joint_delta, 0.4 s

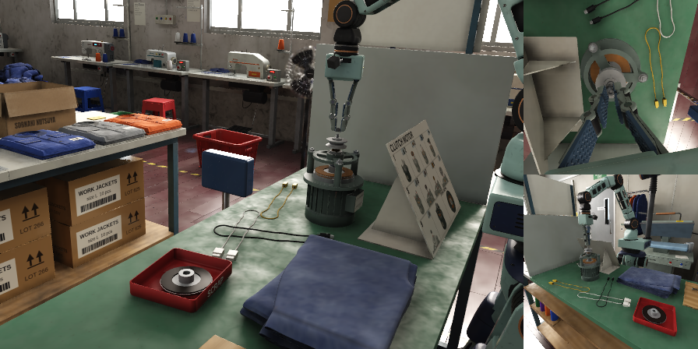R joints 30 25 22 98 -11 59 -110, 508 -110 279, 0 0 -100, 96 27 0, 12. Torso joints 439. Base. Camera 63 1067 520, 48 -82 -31, -86 -51 5

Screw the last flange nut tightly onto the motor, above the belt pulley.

R500502500502499495501488 B500500500
